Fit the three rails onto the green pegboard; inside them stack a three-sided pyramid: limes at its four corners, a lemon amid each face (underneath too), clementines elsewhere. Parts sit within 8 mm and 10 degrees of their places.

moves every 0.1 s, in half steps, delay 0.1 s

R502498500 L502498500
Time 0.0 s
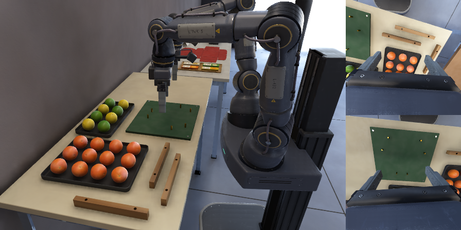C528 R502596534500600500497500400110e575521558 L493587442500600500497500400110e563520408

B503496495
B511486484
B521473469
B528463459
B530459454
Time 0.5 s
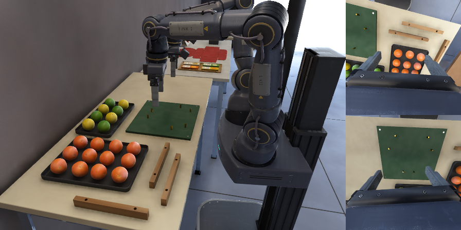C528 R499595552500600500489500401110e574521570 L483587460500600500489500401110e550520422

B528461457
B521472468
B511485483
hold
L503500492
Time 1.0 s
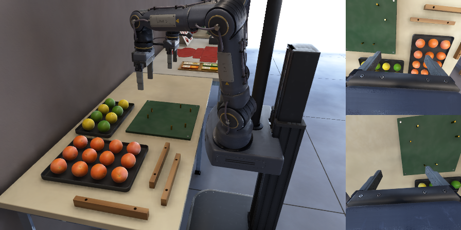C528 R498595574500600500479500402110e575521584 L473587485500600500479500402110e537520439

hold
hold
hold
hold
hold
R483496512500502500460 L499510480500500500460
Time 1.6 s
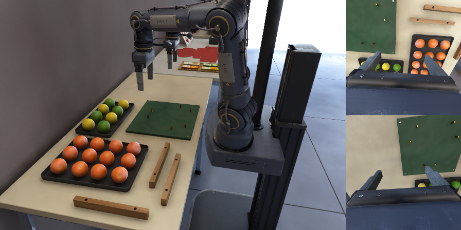C528 R498595574500600500480500402110e574521584 L473587484500600500479500402110e537520439

R459494528500508500460 L494522458500500500460
R435492543500522500460 L487534431500500500460
R417488555500534500500 L485542415
R404486565500544500473 L483550399500500500460
R396488570502550502500 L481556390500500500460
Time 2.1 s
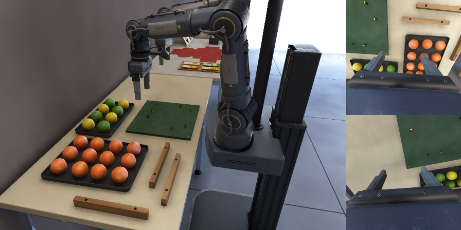C528 R480593586501600499458500409070e557525587 L470597466500600500479500402071e539521435

R404498567502546502500 L481558386500500500468
R417506557500538502500 L481560386
R441518540500524502500 L480560384
R469526522502512502500 L481558388
R489518510 L481558386
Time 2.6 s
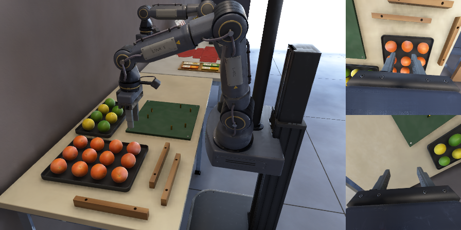C528 R461596599500600500433500425068e538534588 L464613436501600501479501402039e535522432

R498506502 L481558386
R502500500 L480558384
L480560384
L479560390
L482560393
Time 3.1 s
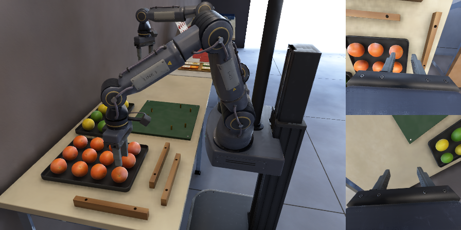C528 R460597599500600500433500426068e538534588 L459627408501600501479501402039e521530427

L484564407
L487562431
L492556459
L498544484
L500524498
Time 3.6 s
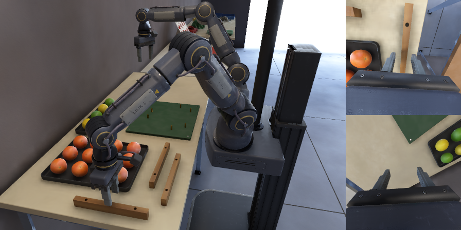C528 R460597599500600500433500426068e538534588 L455644389501600500479501402039e511540420

hold
hold
hold
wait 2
R504498501 L504496503
hold
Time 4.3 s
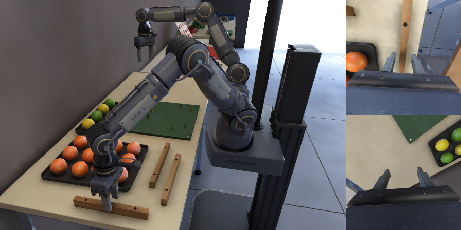C528 R460597599500600500433500426068e538534588 L455646389500600500479500402039e510540420

hold
hold
L500512500500498502500
L498524500
L500528502
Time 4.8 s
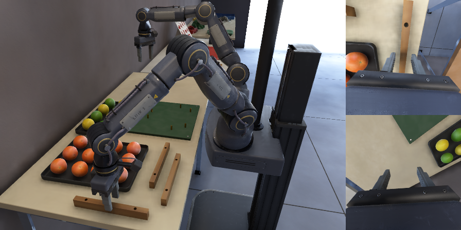C528 R461597599500600500433500426068e538534588 L455647390500600500480500402039e509541420

L500524502
L502514502
hold
hold
L502498500500500500460
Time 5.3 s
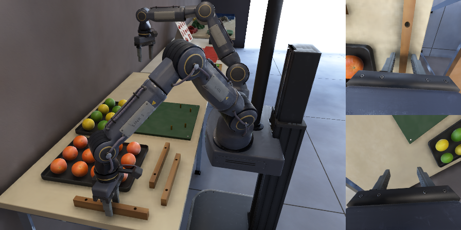C528 R461597599500600500433500426068e538534588 L455651390500600500480500402039e508543419

hold
hold
hold
hold
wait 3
L502476502
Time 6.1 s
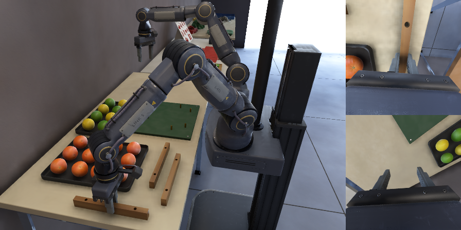C528 R461597599500600500433500426068e538534588 L455652390500600500480500402017e508543419

L503450504
L504426516
L511416535
L517426570500502500500
L526448603500506500500
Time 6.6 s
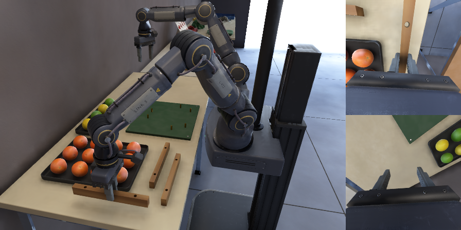C528 R461597599500600500433500426068e538534588 L456636395499600500480500402017e517533424

L531472623500510500500
L531486625500514500500
L531494627500518498500
L531496629500518498500
L531498629500518500500
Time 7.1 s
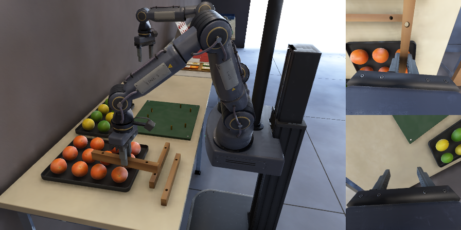C528 R461597599500600500433500426068e538534588 L463631427500600499469499405017e527525432

L531496627502520500500
L531496627502520500500
L531498627502518500500
L531498627500518500500
L529498627500518500500
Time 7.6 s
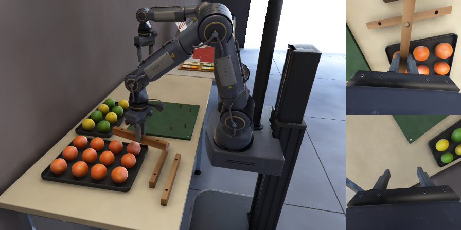C528 R461597599500600500433500426068e538534588 L472631464500600499451499413017e528523439

L529496625502518500500
L531496625502520500500
L531496629500520500500
L531500625500516500500
R502498500 L531508623502512500500
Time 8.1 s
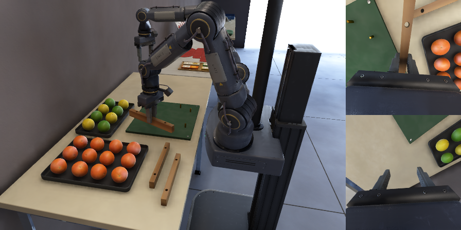C528 R461597599500600500433500426068e538534588 L479630495500600499438499421017e522524453

L527518613502510500500
L522534588
L516548558
L507546525
L503536506
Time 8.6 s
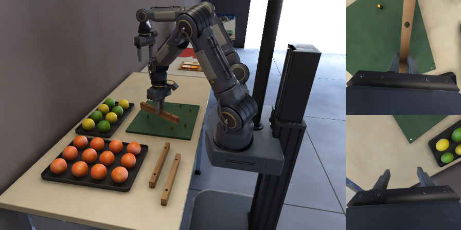C528 R461597600500600500433500426068e538534588 L484639518500600499434499425017e515529469

L500518498
L499506496
hold
L502498498
hold
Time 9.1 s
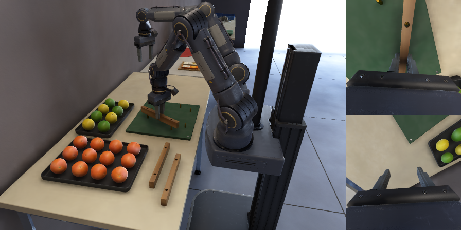C528 R461597600500600500433500426068e538534588 L484642518500600500434500425017e514530470

hold
L502498498
L501498496
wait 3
L502500498
L504502497500502500500
L504504497
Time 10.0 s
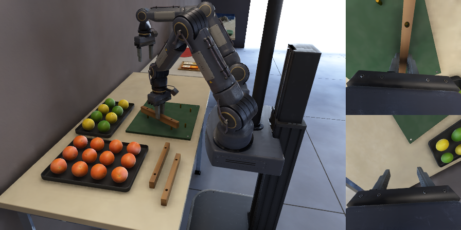C528 R461597600500600500433500426068e538534588 L484643518500600500433500425017e514530470

L502506498
L502510498
L502510498
L502512498
L502510498
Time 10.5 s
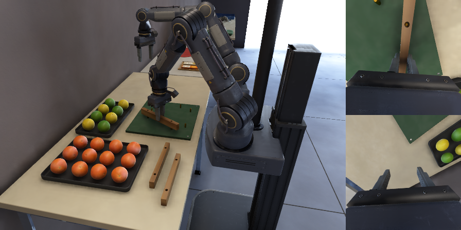C528 R461597600500600500433500426068e538534588 L484646518500600500433500425017e513531471

L502510498
L502510498
L502510498
L502510498
L502510498
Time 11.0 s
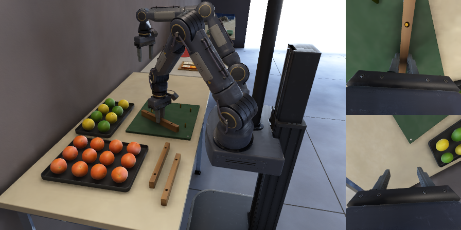C528 R461597600500600500433500426068e538534588 L484648518500600500433500425017e512532472

L502512498
L502498498
hold
hold
hold
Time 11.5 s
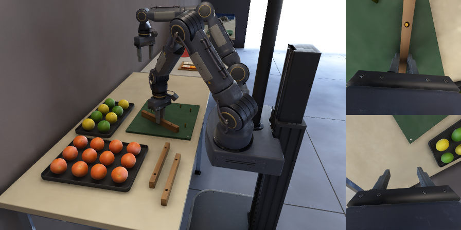C528 R461597600500600500433500426068e538534588 L484649518500600500434500425017e512532472

hold
hold
L502498500500500500517
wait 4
L502500498
hold
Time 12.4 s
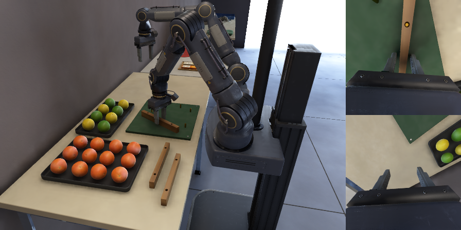C528 R461597600500600500433500426068e538534588 L484649518500600500434500425034e512532473

L502486498
L501464496500500500506
L503452473500504500500
L506454437500508500500
L507466402500524500500
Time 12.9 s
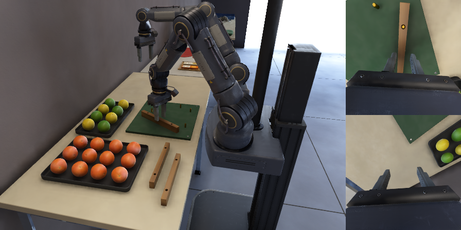C528 R461597600500600500433500426068e538534588 L485640512500600500431500427040e516527464

L508482380500544500500
L509492368500558500500
L509496370500564500500
L508496366500566500500
L509498368498566500500
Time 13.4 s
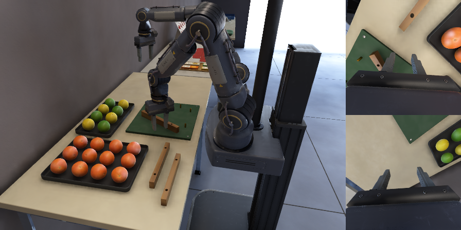C528 R461597600500600500433500426068e538534588 L486638478500600501405500469040e527524439

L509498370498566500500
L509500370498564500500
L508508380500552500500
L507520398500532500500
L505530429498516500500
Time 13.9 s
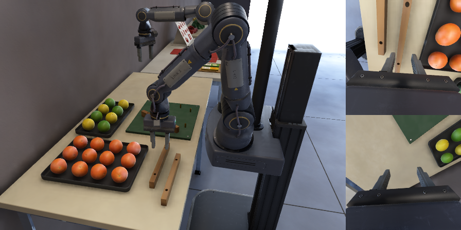C528 R461597599500600500433500426068e538534588 L488640446500600501402500518040e538523428

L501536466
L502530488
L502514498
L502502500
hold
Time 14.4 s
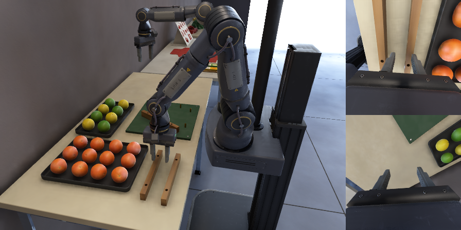C528 R461597599500600500433500426068e538534588 L489646442500600500402500520040e534524428

hold
L494494489
L486484472
L475478451
L469478435500498500500
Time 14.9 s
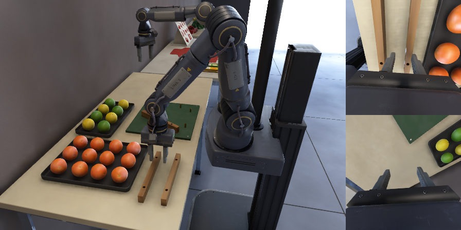C528 R461597599500600500433500426068e538534588 L485642435499600500402499520040e535524427

L475496445
L486520468
L496524488
L501512496
hold
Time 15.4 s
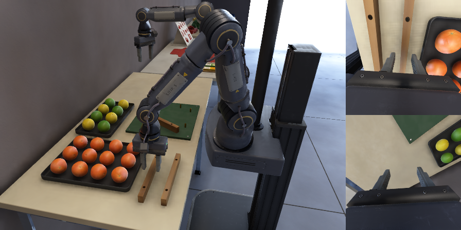C528 R460597599500600500433500426068e538534588 L481645428500600500402500519040e532526425

hold
L500500500
L497510492
L496520486
L497526490
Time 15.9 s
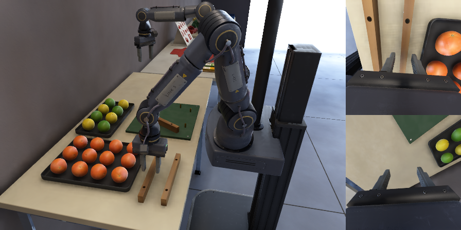C528 R461597599500600500433500426068e538534588 L481648426500600500402500519040e529527424

L499526496
L502516500500500500500
hold
hold
L502498500500500500460
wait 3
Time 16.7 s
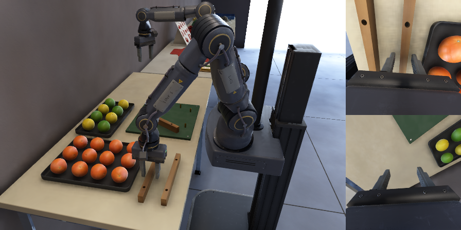C528 R461597599500600500433500426068e538534588 L481651426500600500402500519039e526529424

hold
hold
hold
hold
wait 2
L502476502
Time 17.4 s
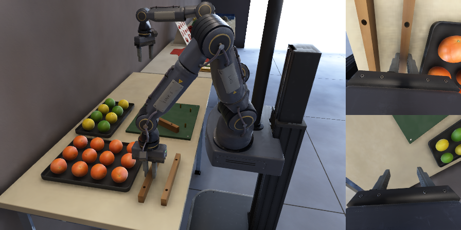C528 R461597599500600500433500426068e538534588 L481651426500600500402500519017e526529424

L503454506
L509436525
L519436550
L531452583
L541472608
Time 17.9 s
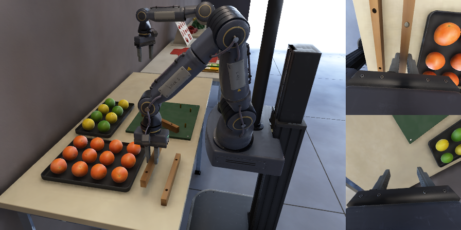C528 R461597599500600500433500426068e538534588 L484638437500600500402500519017e538523427

L546486621
L546492621
L546494621
L546494621
L547494625
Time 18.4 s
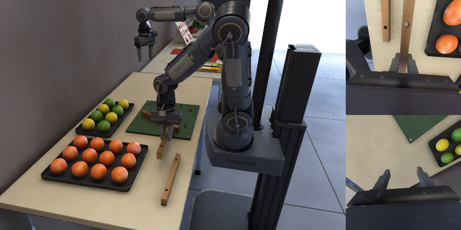C528 R461597599500600500433500426068e538534588 L496635469500600499402500519017e538522431

L547494623
L547492627502502500500
L547492627
L547494625
L547494625
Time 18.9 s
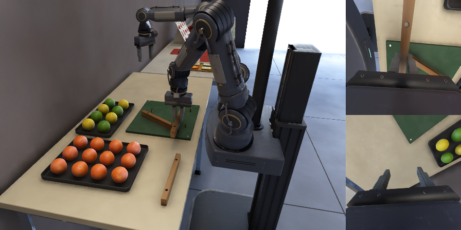C528 R461597600500600500433500426068e538534588 L509634504499600499402500520017e526522446

L544496621
L544502615
L534518592
L525532567
L513538535
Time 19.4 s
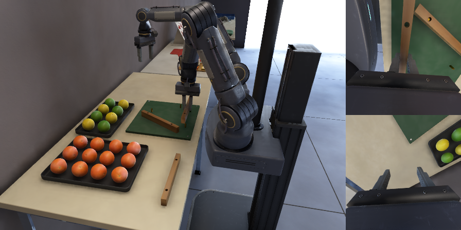C528 R461597600500600500433500426068e538534588 L517637528500600500402500520017e520526469

L506534511
L502518500
hold
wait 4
L499498496
hold
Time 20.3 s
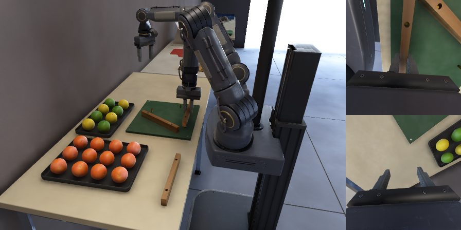C528 R461597600500600500433500426068e538534588 L518642529500600500402500520017e518528474

hold
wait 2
L502500498
L504502497
L504506497
L502510498
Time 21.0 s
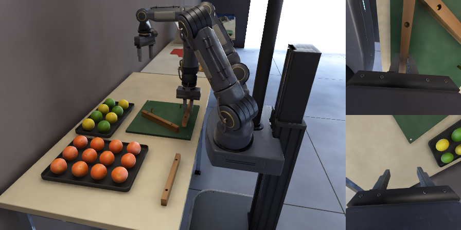C528 R461597600500600500433500426068e538534588 L518642529500600500402500520017e518528474

L502510498
L502510498
L502510498
L502510498
L502510498
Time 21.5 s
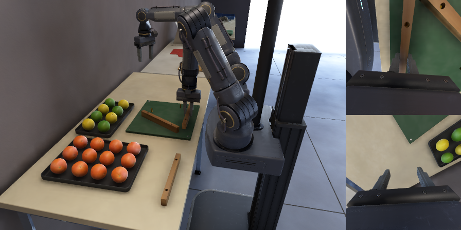C528 R461597600500600500433500426068e538534588 L518646529500600500402500520017e517529476

L502510498
L502512498
L502510498
L502510498
L502510498
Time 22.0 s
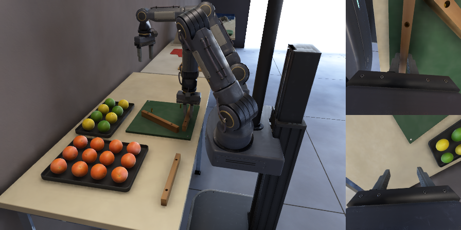C528 R461597600500600500433500426068e538534588 L518648529500600500402500520017e516530478

L502514498
L502498498
hold
hold
hold
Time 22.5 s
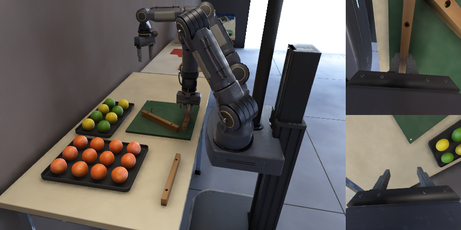C528 R461597600500600500433500426068e538534588 L518648529500600500402500520017e516530478

hold
hold
L502498498500500500517
hold
hold
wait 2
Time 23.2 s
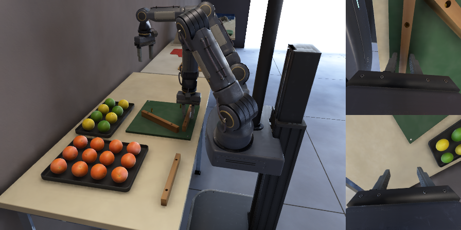C528 R461597600500600500433500426068e538534588 L518648529500600500402500520034e516530478

hold
L500488498
L500468498
L497454478500496500506
L493454444500490500500
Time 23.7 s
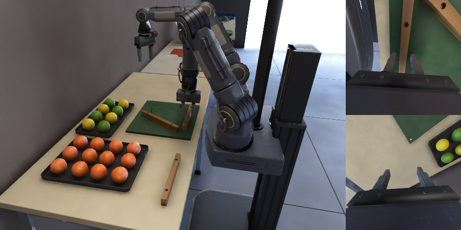C528 R461597600500600500433500426068e538534588 L518643528500600500402500519034e518528473

L489464419500476500500
L486480409500454500500
L486492413500438500500
L488498425500434500500
L489498433498432500500
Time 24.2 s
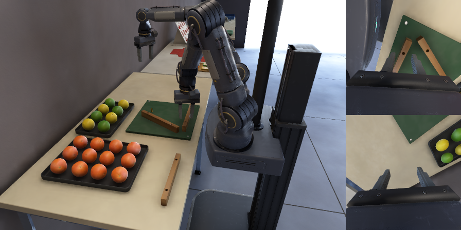C528 R461597600500600500433500426068e538534588 L514638506500600501403500477040e527522454

L492498437498432498500
L492498439500434500500
L492500437500432500500
L492500437498432500500
L490498439498432500500
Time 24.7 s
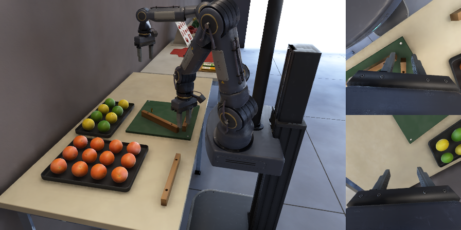C528 R461597600500600500433500426068e538534588 L511638490500600500435500424040e534520444

L490498439500432500500
L490498439500434500500
L492498437498434500500
L492498437498432500500
L492498437500430500500
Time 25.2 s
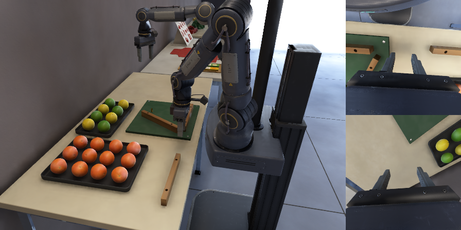C528 R461597600500600500433500426068e538534588 L508638472501600500499500400040e542520435

L490500439500432500500
L490500439498434500500
L490498439498432500500
L492498439498432500500
L492498439498434500500
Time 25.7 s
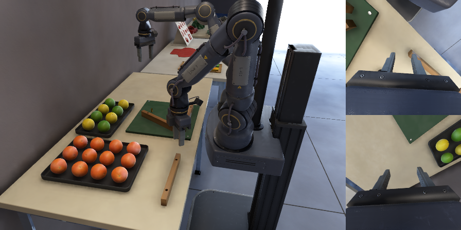C528 R461597599500600500433500426068e538534588 L505638456501600500558500418040e549520429

L492498439498434500500
L490498439498432502500
L489500431500432502500
L487500421500434500500
L487508419498446500500
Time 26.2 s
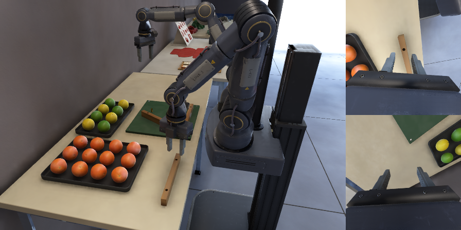C528 R461597599500600500433500426068e538534588 L502638439500600501592500461040e553521427

L487520419498462500500
L490530437500480500500
L495536462500492500500
L500530488498498500500
L502514498
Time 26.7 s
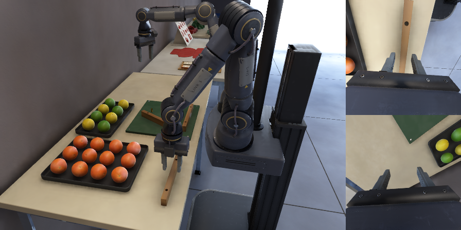C528 R460597599500600500433500426068e538534588 L500645426501600500598499480040e543521430

hold
hold
hold
hold
L503498504
hold
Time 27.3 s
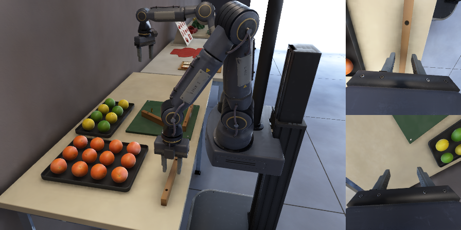C528 R461597599500600500433500426068e538534588 L500645426500600500598500480040e542521430

hold
hold
L502514502
L504526501500500502500
L504528501
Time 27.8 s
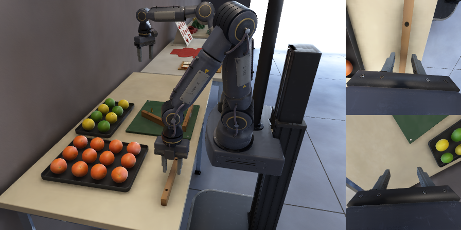C528 R461597599500600500433500426068e538534588 L500649427500600500598500480040e539522431

L502524500
L502514500
hold
hold
L502498500500500500460
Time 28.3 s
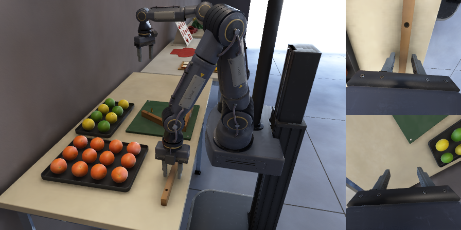C528 R461597599500600500433500426068e538534588 L500652427500600500598500480040e535523431

hold
hold
hold
hold
hold
hold
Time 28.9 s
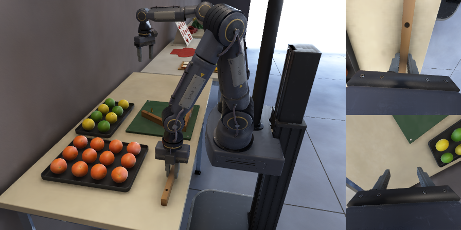C528 R461597599500600500433500426068e538534588 L500652427500600500598500480017e535523431

hold
L502478500
L501456504
L499440522
L498436545500502500500
L498452579500508500500
